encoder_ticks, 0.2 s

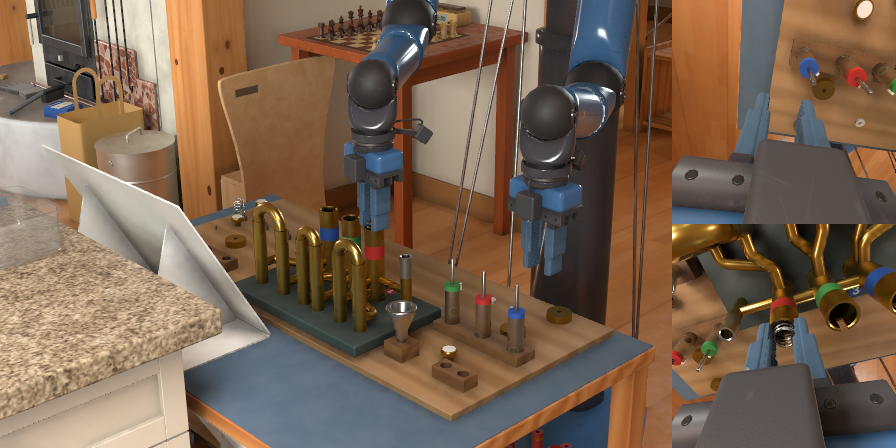R joints -35 38 54 0 -92 42, 548 114 173, 0 -1 -100, -12 -99 1, 21. L joints 25 16 90 0 -106 -25, 490 408 174, 0 0 -100, 0 -100 0, 28. Torso joints 750. Base. Camera 1668 1336 829, -60 -71 -37, -75 66 -3
1646,2485,2657,2043,1000,2526,21,2334,2233,3067,2048,843,1763,28,750,0,0,2048

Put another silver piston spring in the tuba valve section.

1646,2486,2654,2044,1003,2526,31,2334,2233,3067,2048,844,1763,28,750,0,0,2048
